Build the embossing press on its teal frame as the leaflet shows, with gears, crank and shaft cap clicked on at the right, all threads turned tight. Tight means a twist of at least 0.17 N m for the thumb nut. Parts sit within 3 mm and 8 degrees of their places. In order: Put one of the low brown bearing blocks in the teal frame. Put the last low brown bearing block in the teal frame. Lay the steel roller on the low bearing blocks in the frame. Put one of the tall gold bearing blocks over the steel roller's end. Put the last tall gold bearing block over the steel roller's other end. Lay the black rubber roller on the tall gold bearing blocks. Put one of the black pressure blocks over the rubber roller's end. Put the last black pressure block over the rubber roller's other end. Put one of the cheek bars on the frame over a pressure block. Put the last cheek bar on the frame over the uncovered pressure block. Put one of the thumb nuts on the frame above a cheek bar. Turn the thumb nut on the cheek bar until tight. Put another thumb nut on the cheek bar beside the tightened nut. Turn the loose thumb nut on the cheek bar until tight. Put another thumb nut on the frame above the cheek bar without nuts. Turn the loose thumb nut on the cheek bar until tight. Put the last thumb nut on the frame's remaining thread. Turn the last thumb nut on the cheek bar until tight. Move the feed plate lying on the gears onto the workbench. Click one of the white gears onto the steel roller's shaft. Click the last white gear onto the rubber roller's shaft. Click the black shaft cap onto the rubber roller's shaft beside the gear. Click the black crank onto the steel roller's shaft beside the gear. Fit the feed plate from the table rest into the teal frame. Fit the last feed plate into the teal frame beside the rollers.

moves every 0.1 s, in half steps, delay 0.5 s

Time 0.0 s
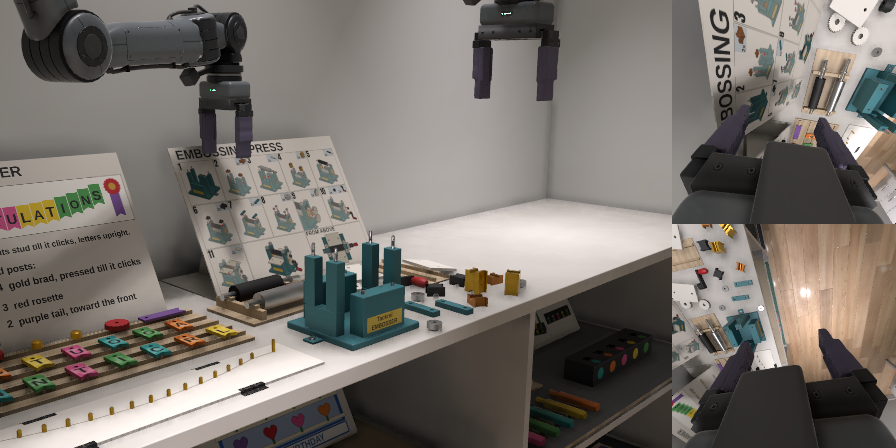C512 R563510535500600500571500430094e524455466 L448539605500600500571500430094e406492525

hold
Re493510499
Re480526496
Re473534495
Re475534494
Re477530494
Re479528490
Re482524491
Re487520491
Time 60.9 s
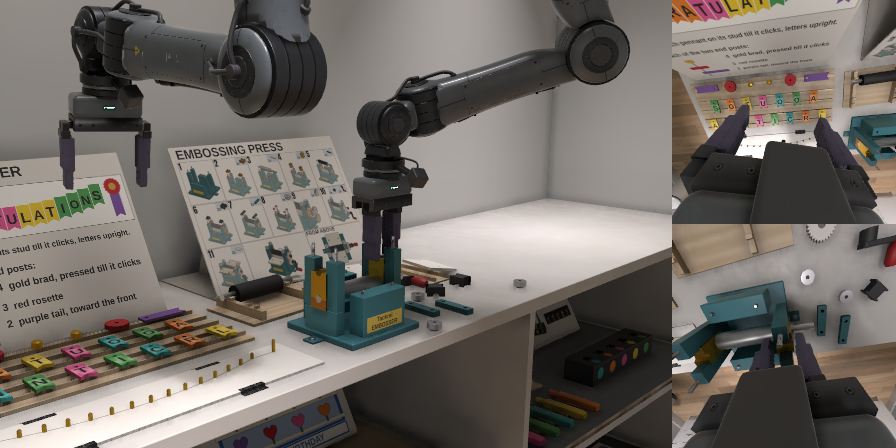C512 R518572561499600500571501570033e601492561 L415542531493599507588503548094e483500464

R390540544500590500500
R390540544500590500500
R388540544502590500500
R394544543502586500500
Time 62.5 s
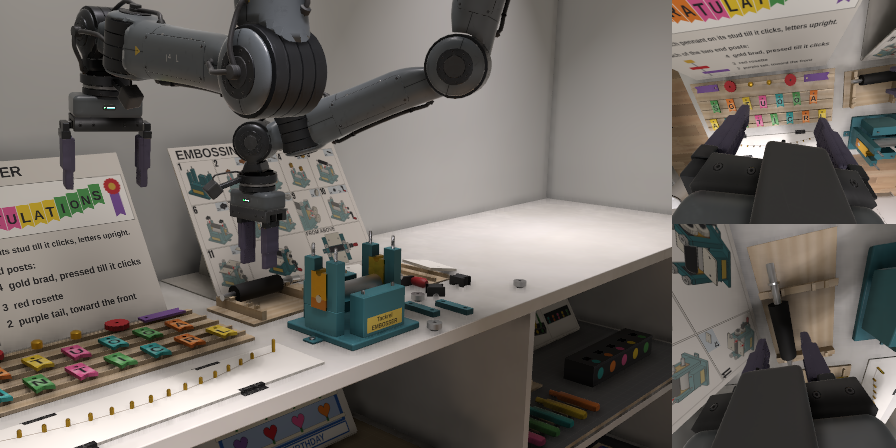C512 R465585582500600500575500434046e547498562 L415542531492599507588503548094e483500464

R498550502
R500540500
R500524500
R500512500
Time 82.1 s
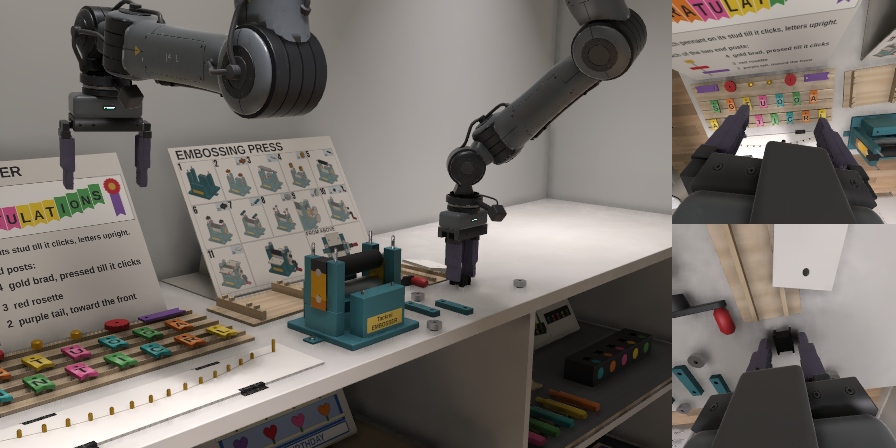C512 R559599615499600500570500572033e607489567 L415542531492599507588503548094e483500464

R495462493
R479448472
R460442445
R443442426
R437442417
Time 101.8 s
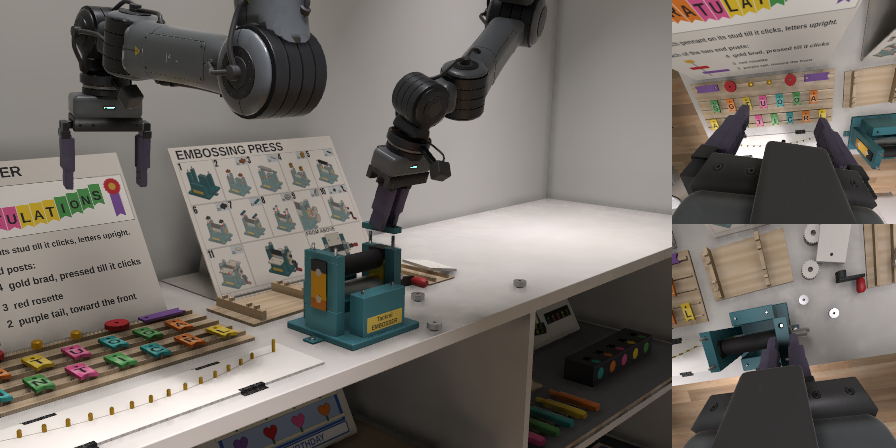C512 R518562561476594524571500571017e580476613 L415542531492599507588503548094e483500464

R500508498
R500508500
R502510500
R502510500
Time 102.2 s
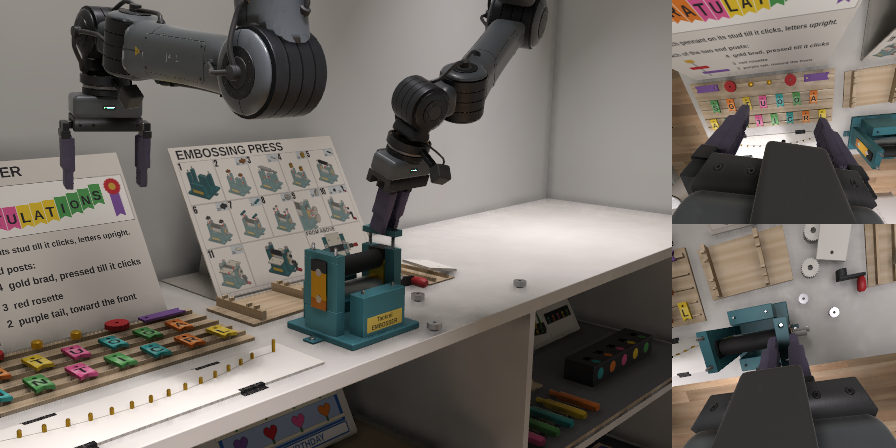C512 R518564561477594525571499571017e580477611 L415542531492599507588503548094e483500464

R500510498
R500508498
R500506500
hold
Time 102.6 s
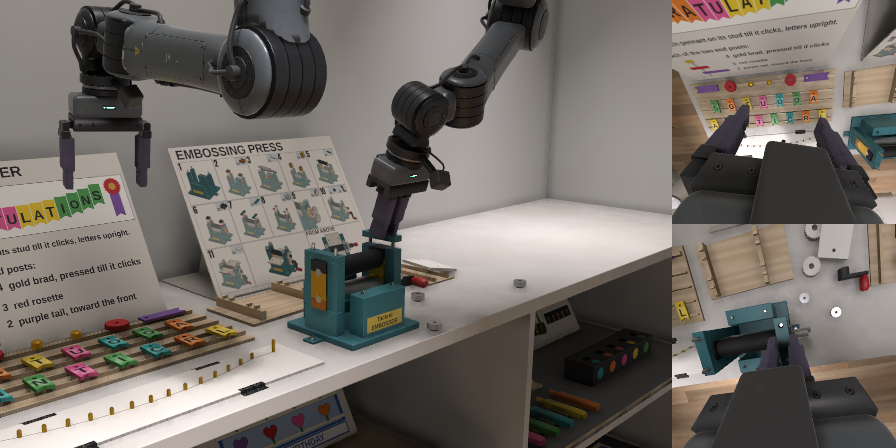C512 R518566561477594525570499571017e581478610 L415542531492599507588503548094e483500464

hold
hold
R500500500500500500510
hold
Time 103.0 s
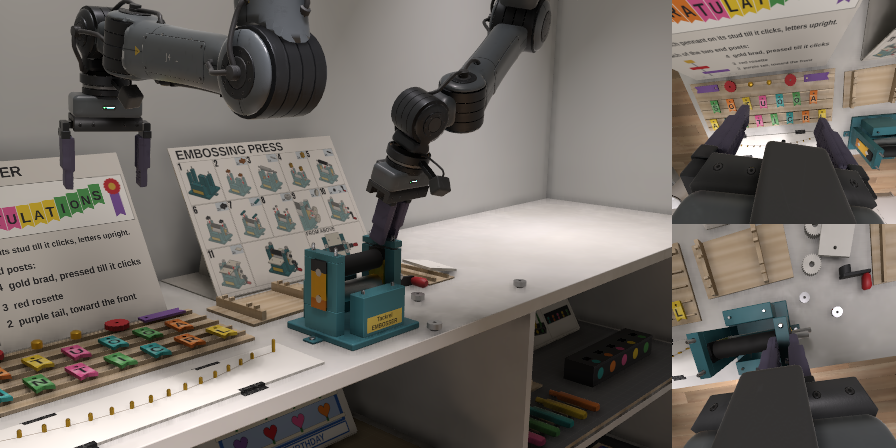C512 R518568561477594524570499571017e581479609 L415542531492599507588503548094e483500464

hold
hold
hold
hold
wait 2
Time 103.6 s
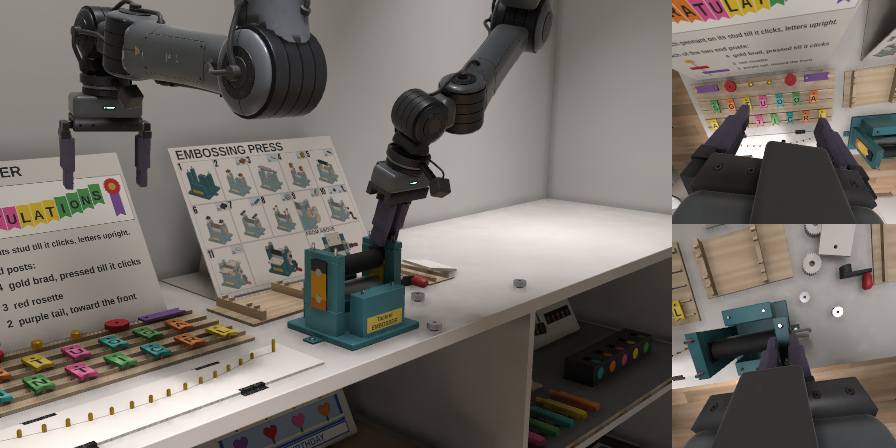C512 R518569561477594524570499571017e581479609 L415542531492599507588503548094e483500464

R500484500
R502470502498504502512
R498468510491520502500e533490500
R497474516485538501500e572498475
R496480522483544503500e593506449
R497490524485544503500e588512431
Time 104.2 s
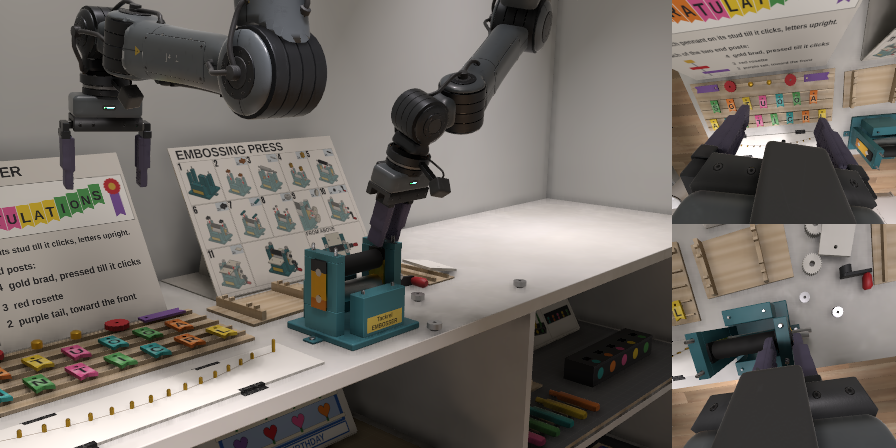C512 R518568561477594524570499571027e581478610 L415542531492599507588503548094e483500464

R497500524485544503500
R493502525485544503500
R495502527485546501500
R494504531485554501500
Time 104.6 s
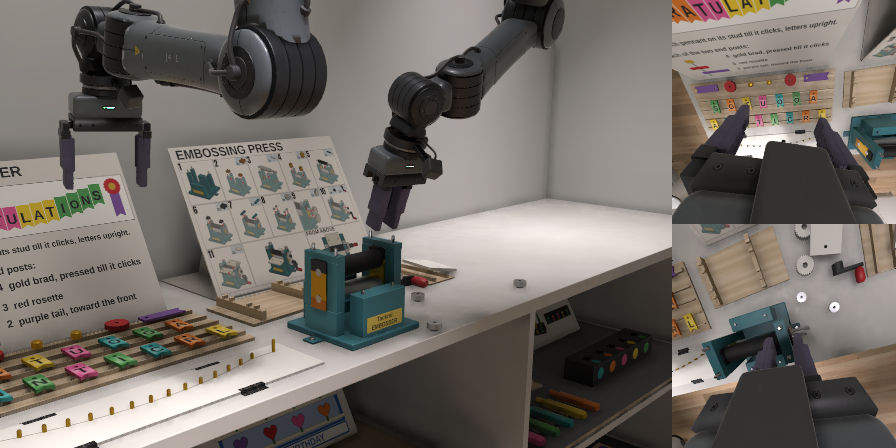C512 R518562563480596521583505555039e595478605 L415542531493599507588503548094e483500464

R496506534486560499500
R495508538484568497500
R494512544482576497500
R496526544483582495500
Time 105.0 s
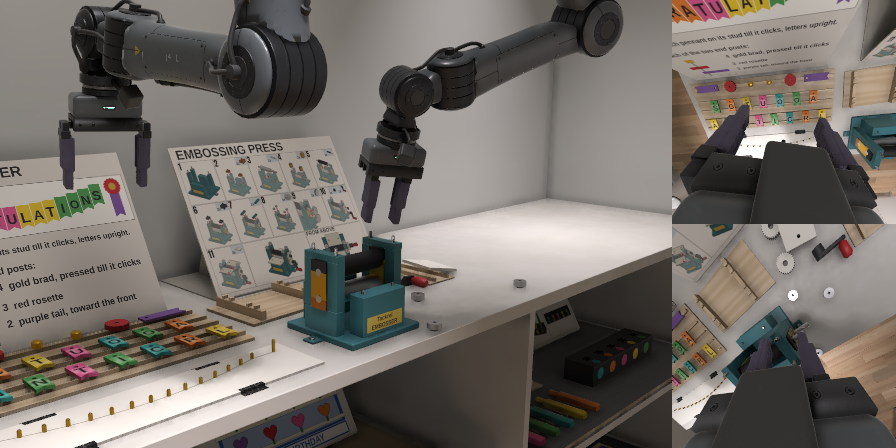C512 R517561568484598516596512524039e609483583 L415542531493599507588503548094e483500464

R494542544485582491500
R491568535491564492500
R494592523497538495500
R498596512498518498500e466514520
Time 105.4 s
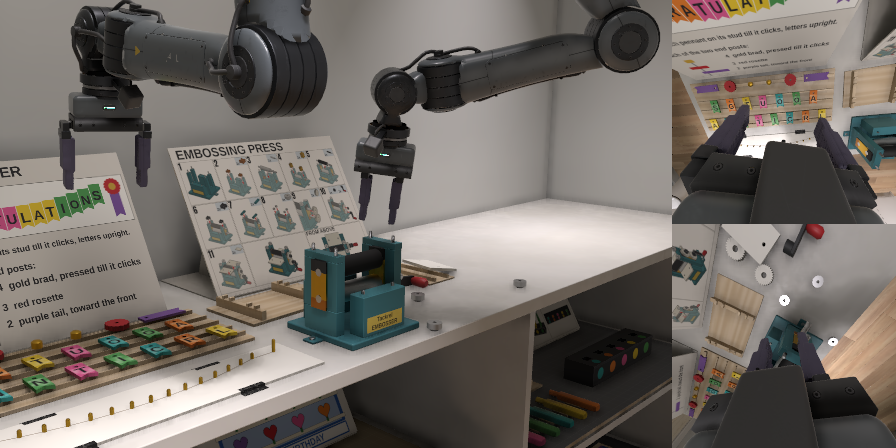C512 R516563575492599509596510474039e606490550 L415542531493599507588503548094e483500464

R497584506
R499556504
R500528502
R498510502
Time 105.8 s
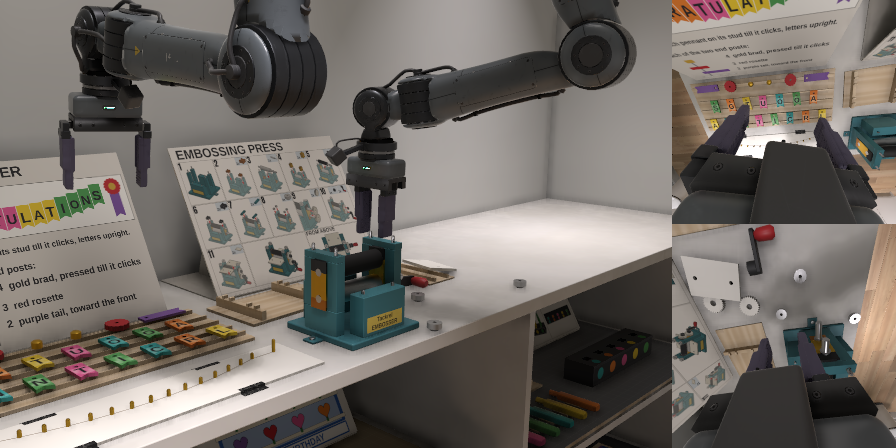C512 R515573582499600500572501430039e593494540 L415542531492599507588503548094e483500464

R498502502
hold
hold
R500510500
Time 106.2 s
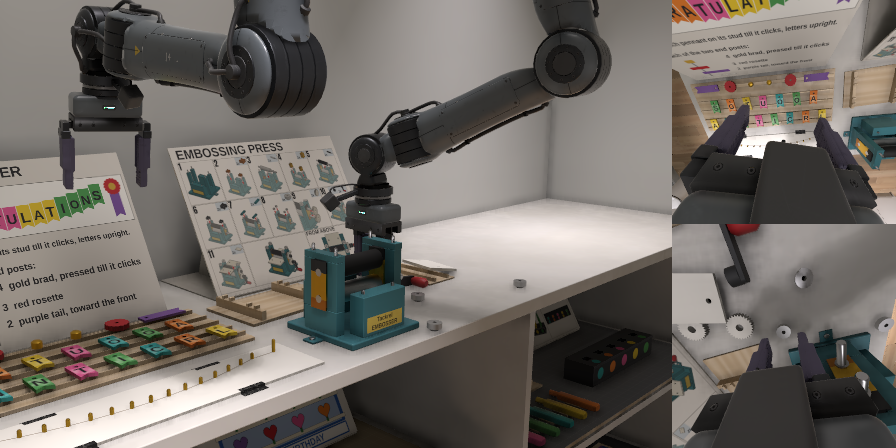C512 R515592584501600499566499425039e586497544 L415542531492599507588503548094e483500464

R500522500
R498530500502498500500
R498534500
R498528500
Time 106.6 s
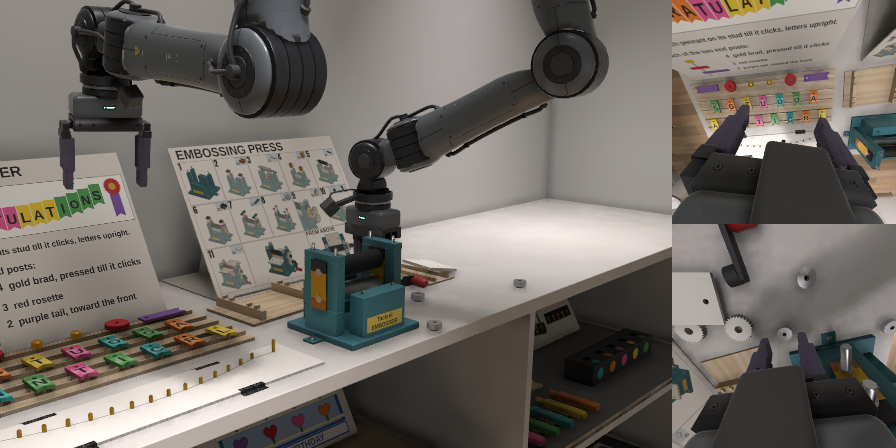C512 R515592584500600500566500425039e586497544 L415542531492599507588503548094e483500464

R498518500
R500508498
R500502500
hold
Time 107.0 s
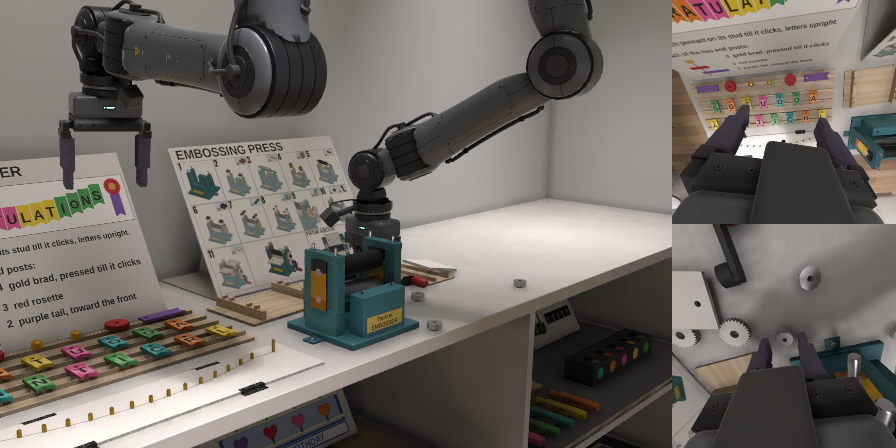C512 R515599584500600501567500425039e584498546 L415542531492599507588503548094e483500464

R500500500500500500461
hold
hold
hold
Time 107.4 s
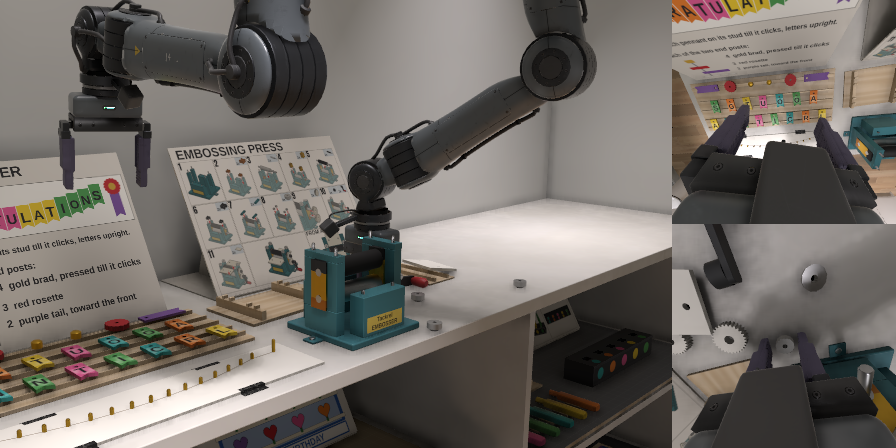C512 R515601584500600501567500425039e582498547 L415542531492599507588503548094e483500464

hold
hold
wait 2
R500480500
R500456500
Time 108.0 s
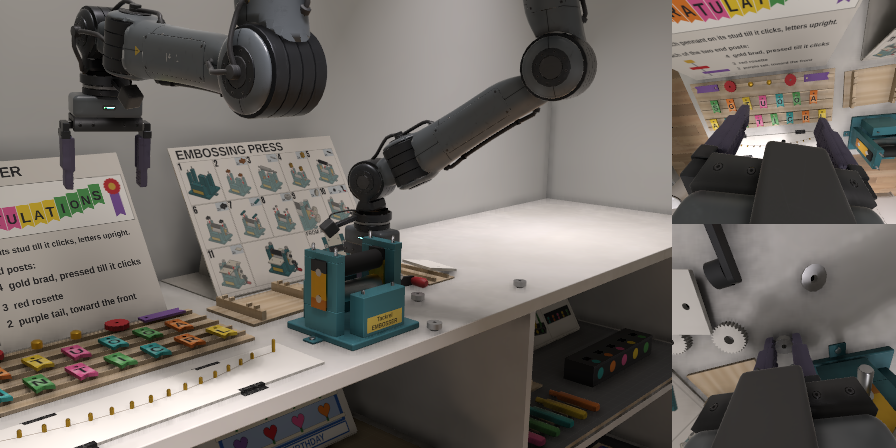C512 R515601584500600501567500425024e582498547 L415542531492599507588503548094e483500464

R502426500
R500398500
R500384500498498500500
R499384496498488500500
R495400485500456500500
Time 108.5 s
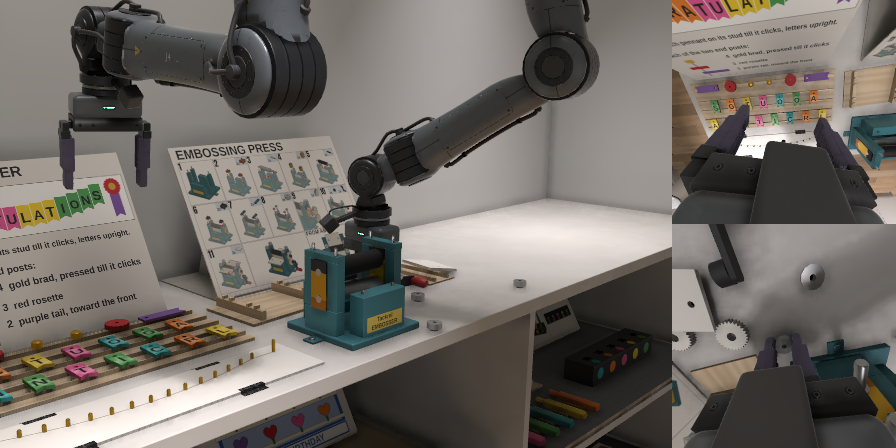C512 R515596584500600501567501425024e585498545 L415542531493599507588503548094e483500464

R493424472500422498500
R492450468500406498500
R488472465498402500500
R488484465498402500500
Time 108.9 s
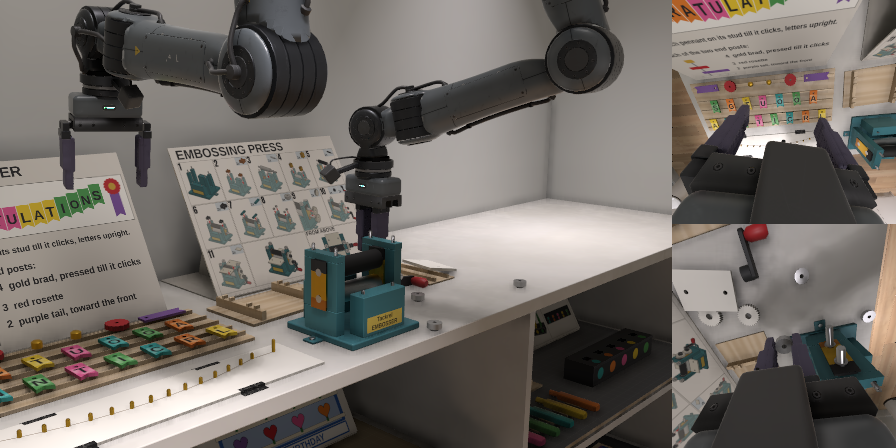C512 R515575583499600500568500427024e590496541 L415542531493599507588503548094e483500464

R488490465500404500500e490504500
R490494468500404498500e487506504
R490498468498404498500
R488500465498404500500
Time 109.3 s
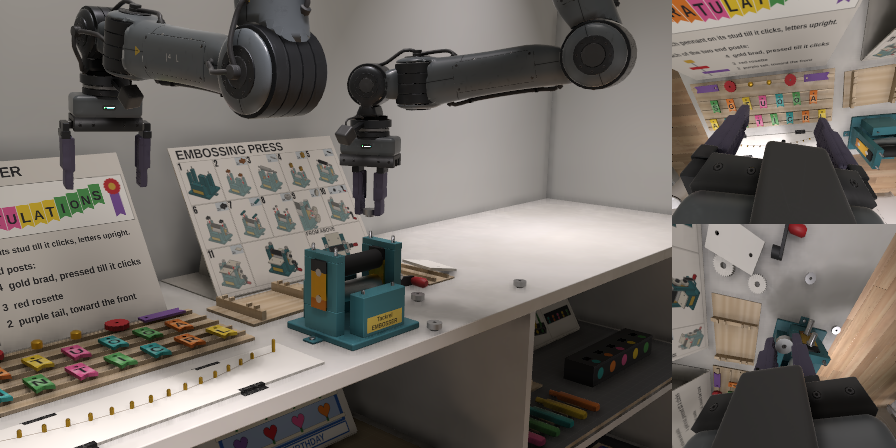C512 R513560577500600500599500487024e595494541 L415542531493599507588503548094e483500464

R490500466500404500500
R490500468500404500500
R490500468498404500500
R490500466498404500500
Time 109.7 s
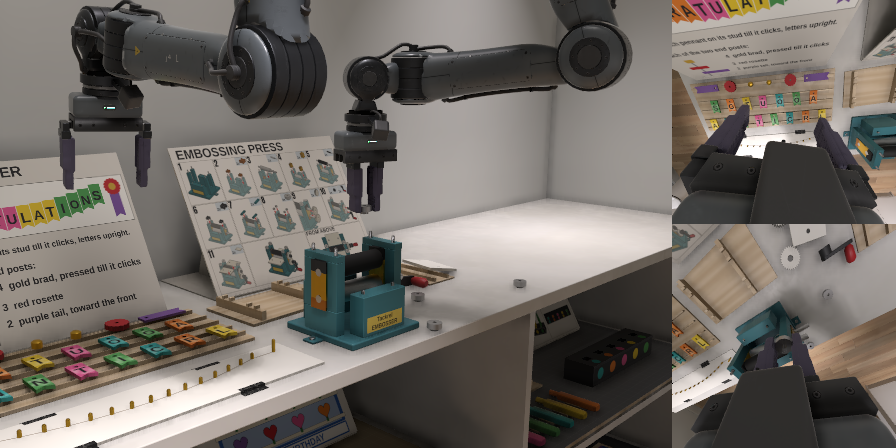C512 R510558569500600500581499558024e593495542 L415542531492599507588503548094e483500464

R490500466500404498500e471508494
R490500468500404498500e469508492
R488498465498404500500e479504494
R490498466498404500500e489502502
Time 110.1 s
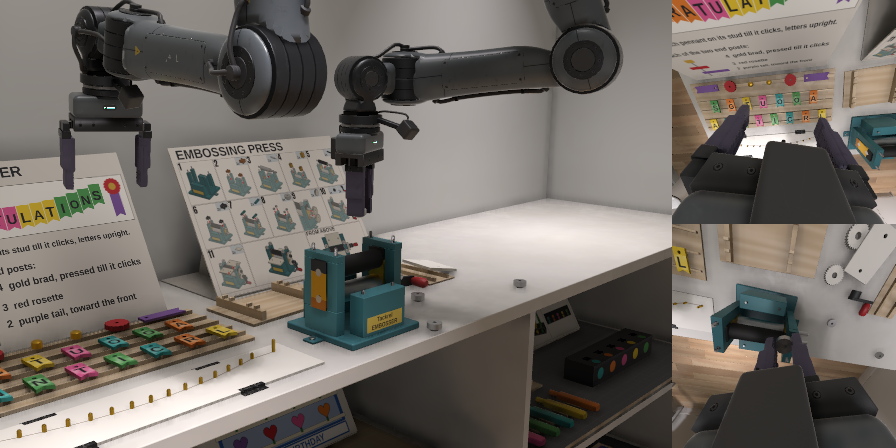C512 R509558563500600501529499596024e592496544 L415542531492599507588503548094e483500464

R490500468500404500500e493504507
R490500468500404500500e493504507
R490500468500404500500e491502504
R490500468500404500500e491502506
